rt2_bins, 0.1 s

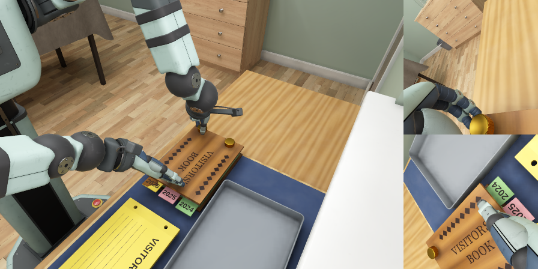R 435 178 146, 19 98 -3, 33 -9 -94, 26, tips 47 87 62, 22 121 81, 4 129 86, -15 121 82. L 397 337 76, 0 0 -100, 65 -76 0, 20, tips 13 -24 104, 20 -58 105, 4 -55 104, -8 -35 48. Base. Camera 717 -154 595, -40 61 -68, 84 55 1

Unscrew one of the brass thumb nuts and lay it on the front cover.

0 128 128 128 128 128 128 169 128 128 128 128 128 128 128 128 128 128 128 128 128 128 128 128 129 156 238 128 128 128 128 128 128 128 128 128 128 128 128 128 128 128
